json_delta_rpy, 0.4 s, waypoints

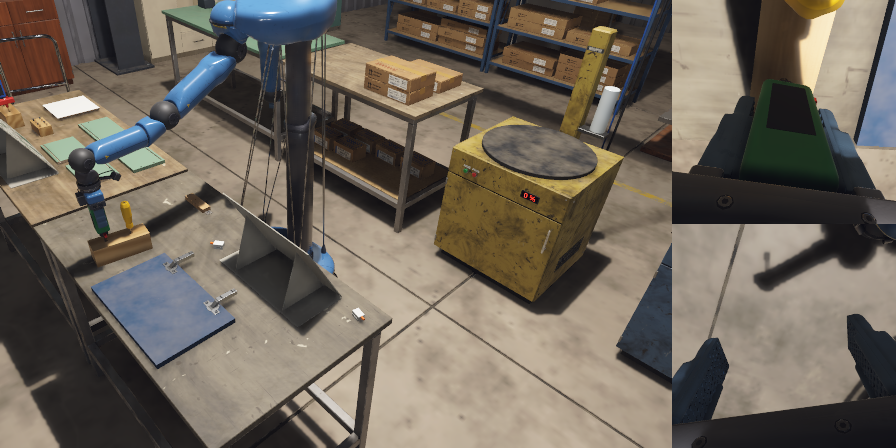R 186 -578 40, 0 0 -100, 0 100 0, 94. L 345 808 160, 0 -1 -100, -75 66 -1, 46. Base. Camera -663 1992 1166, 14 -80 -59, -98 -21 4

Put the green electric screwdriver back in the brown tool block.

{"right": {"position": {"x": -1.3, "y": -3.0, "z": -2.2}, "rotation": {"roll": 0.2, "pitch": -0.1, "yaw": 0.0}}, "left": {"position": {"x": -0.4, "y": -1.3, "z": 1.7}, "rotation": {"roll": 1.0, "pitch": -0.1, "yaw": 0.0}, "grip": 0.68}, "base": {"forward": -0.2, "left": -0.6, "turn_left": 0.0}}
